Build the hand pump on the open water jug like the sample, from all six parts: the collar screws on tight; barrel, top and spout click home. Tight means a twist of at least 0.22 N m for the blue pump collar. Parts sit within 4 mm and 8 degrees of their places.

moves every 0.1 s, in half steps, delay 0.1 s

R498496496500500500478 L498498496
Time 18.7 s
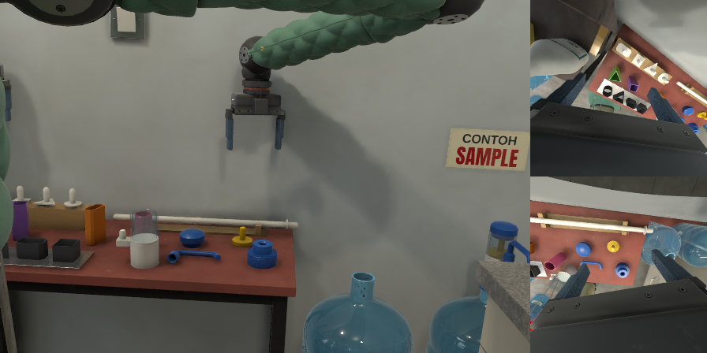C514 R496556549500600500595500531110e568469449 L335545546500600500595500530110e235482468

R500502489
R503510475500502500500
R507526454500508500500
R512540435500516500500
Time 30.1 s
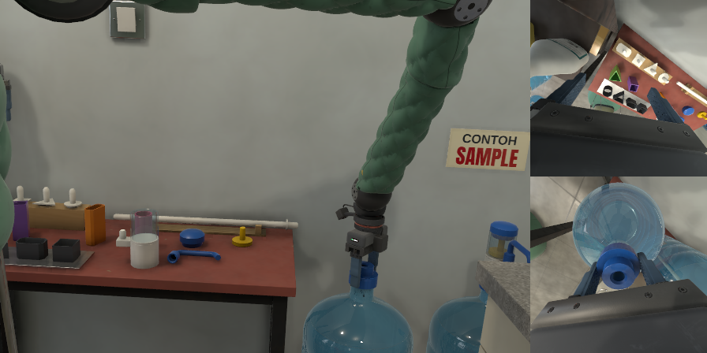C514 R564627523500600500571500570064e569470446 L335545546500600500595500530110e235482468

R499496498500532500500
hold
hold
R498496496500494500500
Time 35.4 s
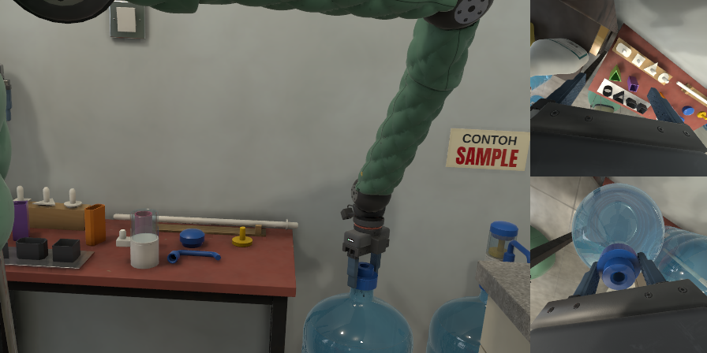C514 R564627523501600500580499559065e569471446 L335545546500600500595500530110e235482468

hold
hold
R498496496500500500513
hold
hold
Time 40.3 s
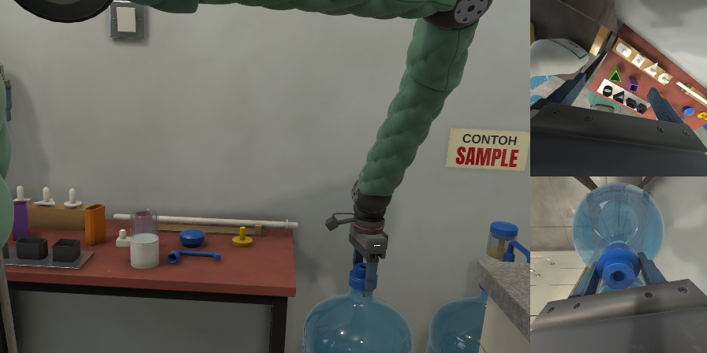C514 R564628523500600501488499599065e569471446 L335545546500600500595500530110e235482468

R497496497500558500500
R497496497500556500500
R497496497500554500500
R497496497500556500500
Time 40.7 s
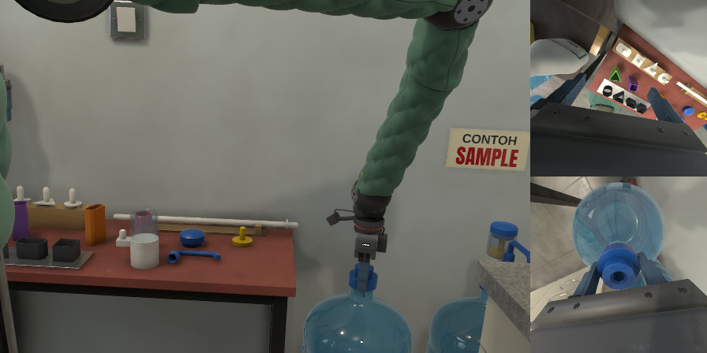C514 R564628523501600500530499595065e569471446 L335545546500600500595500530110e235482468

R499496498500556500500
R501498497500560500500
R501498497500554500500
R499498498500536500500
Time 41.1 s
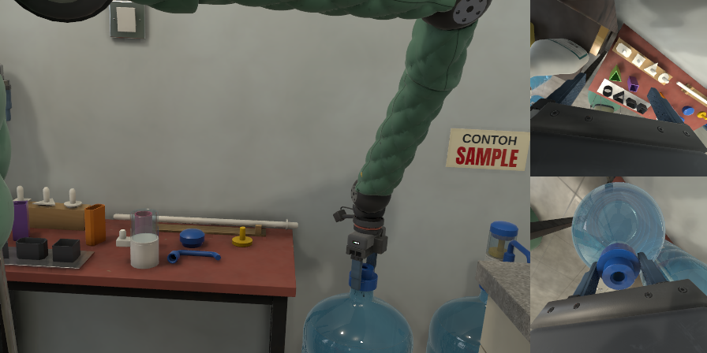C514 R564628523501600500562500579065e569471447 L335545546500600500595500531110e235482468

R498496496500520500500
hold
hold
R497496499500506500513
hold
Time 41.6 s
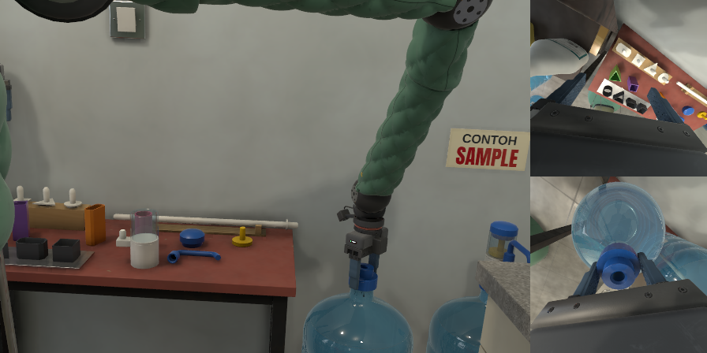C514 R564628523501600500569500573065e569471447 L335545546500600500595500530110e235482468

hold
R499496498
R499492498
R499474498
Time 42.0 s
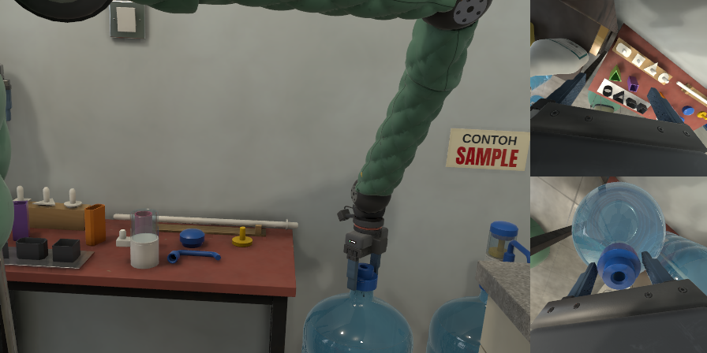C514 R564628523500600499570500571078e569471447 L335545546500600500595500530110e235482468

R499450498
R499426498
R496414500503498501500e505462476
R491418504505490507500
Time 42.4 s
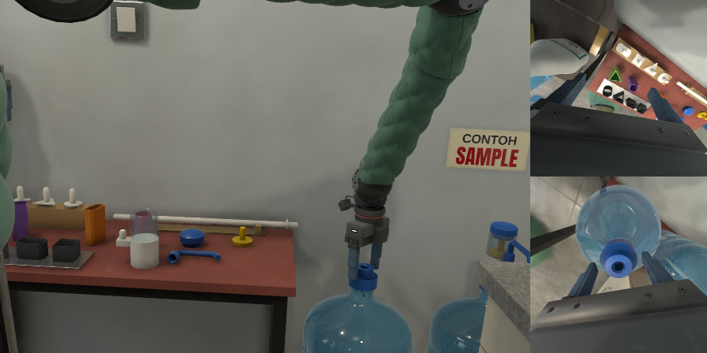C514 R564619523500600500571500571078e569464444 L335545546500600500595500530110e235482468

R480428515510480513460
R464446528515468522460
R448462541522458528460
R441466550527454528460
